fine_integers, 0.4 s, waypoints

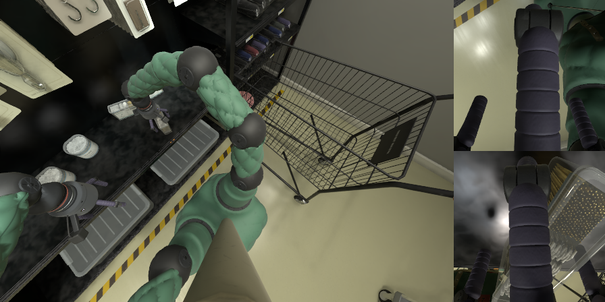R 567 -147 762, 9 -4 -100, 64 -76 8, 102. L 325 187 932, 0 0 -100, 0 -100 0, 102. Camera 9 -43 1457, 23 -28 -93, -77 -64 0
56705,-14735,76169,28888,10573,1061,10196,32477,18700,93179,-31412,4,19,10200

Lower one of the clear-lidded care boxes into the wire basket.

56760,-14726,76006,28889,10573,1048,6193,32499,18693,93170,-31409,5,6,10200
